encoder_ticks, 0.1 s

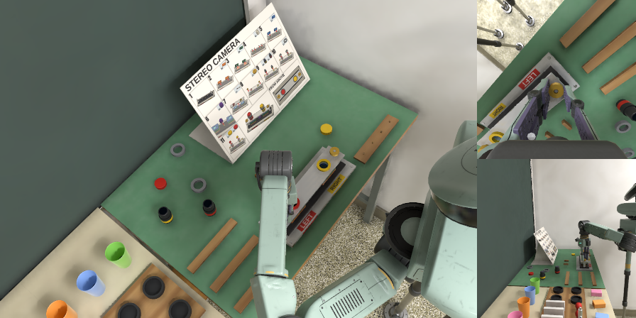R joints -65 102 67 133 65 98 -12, 544 -24 913, 0 0 -100, 87 50 0, 25. Torso joints 589. Base. Camera 323 447 2007, 30 -45 -84, -91 -40 -11
1307,3210,2814,3558,2793,3159,1914,25,589,0,0,2048

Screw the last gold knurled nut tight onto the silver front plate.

1310,3204,2814,3558,2796,3164,2230,16,590,0,0,2048
